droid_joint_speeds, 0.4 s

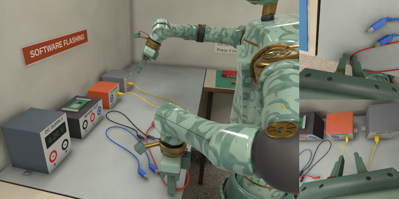R joints 94 47 -77 109 -142 96 21, 577 -189 169, 47 11 -88, 22 -98 -1, 30. L joints 81 86 -94 136 -134 91 28, 316 349 16, -3 1 -100, 5 -100 -1, 16. Torso joints 268. Base. Camera 244 851 511, 24 -88 -42, -97 -26 0

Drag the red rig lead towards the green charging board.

[0.00, 0.00, 0.00, 0.00, 0.00, 0.00, 0.00, 0.73, 0.04, 0.02, 0.04, 0.03, 0.04, 0.08, -0.04, 0.85, 0.000, 0.000, 0.000, 0.000]
